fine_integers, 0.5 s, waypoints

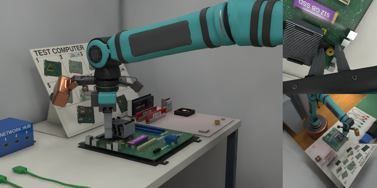R 710 321 46, 0 0 -100, -92 39 0, 23. Camera -272 720 388, 87 -45 -22, -46 -89 -1
71000,32136,4583,17315,-26176,35,2288

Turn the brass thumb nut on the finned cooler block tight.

70978,32170,4579,28661,-12827,45,2287
